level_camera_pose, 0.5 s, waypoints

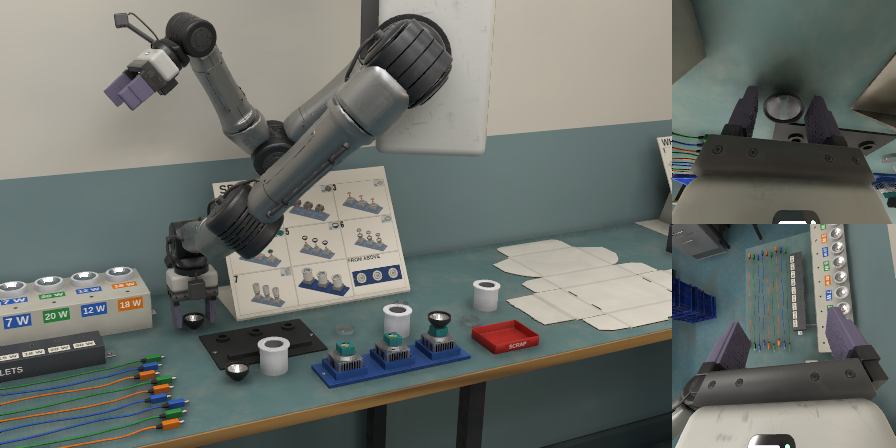R -384 253 1495, -67 60 -43, -48 10 87, 94. L -285 720 1566, 0 100 0, 92 0 40, 58. Base. Camera 746, 0 31 95, 100 -1 0
R404563624433560457452510587094 L429680641500600500592500540058 B500500500

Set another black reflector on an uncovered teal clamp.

L429680641500600500592500539039
